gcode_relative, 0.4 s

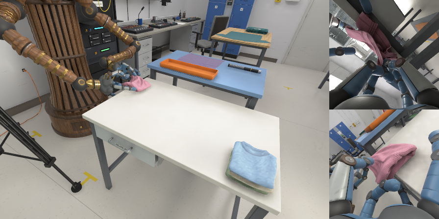R 747 188 715, 4 97 -24, 20 -25 -95, 97, tips 0 -52 179, 139 0 161, 0 64 179, 26 0 113. L 683 287 728, 92 37 -14, -13 -5 -99, 1, tips 0 5 176, -22 0 138, 0 -15 180, -52 0 179. Base. Camera 1686 -264 1231, -62 54 -57, 62 78 6

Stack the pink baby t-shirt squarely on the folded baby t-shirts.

T1 G91 G1 X-1.4 Y3.4 Z0.6 A0.0 B0.0 C0.0 S96.6
T2 G91 G1 X0.0 Y0.0 Z0.0 A0.0 B0.0 C0.0 S0.0
